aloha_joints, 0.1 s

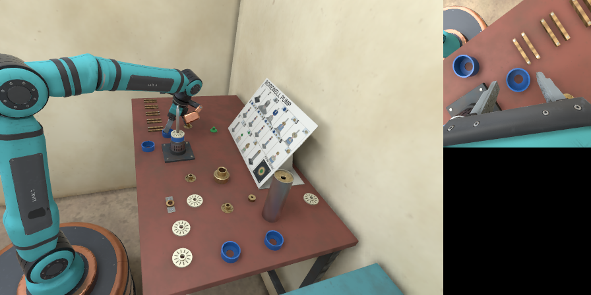R joints -46 4 102 17 89 48, 419 459 53, -38 3 -93, 9 100 0, 73. Camera 559 -475 624, 9 81 -58, 99 -4 11
[-0.797, 0.076, 1.772, 0.294, 1.547, 0.842, 0.66]

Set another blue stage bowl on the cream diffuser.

[-0.798, 0.084, 1.813, 0.294, 1.499, 0.829, 0.66]
